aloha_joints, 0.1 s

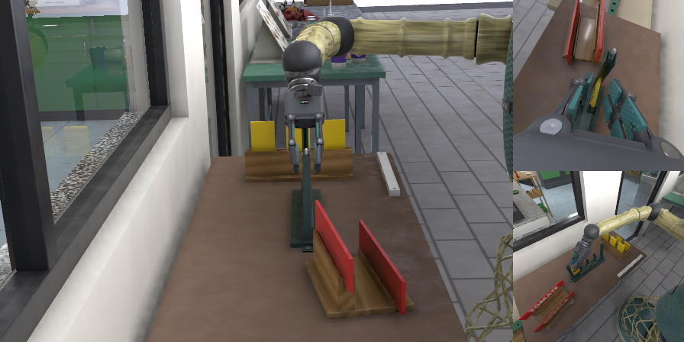R joints 92 15 92 98 98 52 -10, 678 295 162, -1 64 -77, 100 0 -1, 30. Torso joints 578. Camera 708 1708 611, 5 -95 -31, -100 -4 -4
[1.598, 0.268, 1.604, 1.708, 1.717, 0.916, -0.166, 0.27, 0.578]

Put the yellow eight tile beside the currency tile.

[1.628, 0.282, 1.633, 1.681, 1.830, 1.049, -0.332, 0.27, 0.578]
